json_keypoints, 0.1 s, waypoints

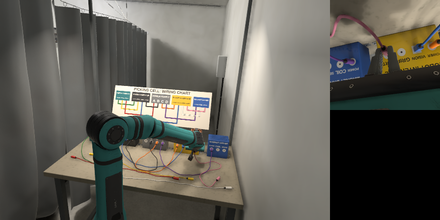R 567 -401 67, 73 -13 -67, 18 98 0, 12. Base. Camera -642 -194 721, 95 -1 -31, 0 -100 3
{"arm": {"points": [479.2, -385.3, 146.8, 564.5, -417.2, 66.9, 570.3, -385.2, 66.9]}, "base": [0.0, 0.0, 0.000]}

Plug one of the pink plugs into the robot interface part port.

{"arm": {"points": [483.7, -384.4, 144.7, 570.0, -411.9, 65.4, 573.9, -392.3, 65.3]}, "base": [-0.4, -0.3, 0.000]}
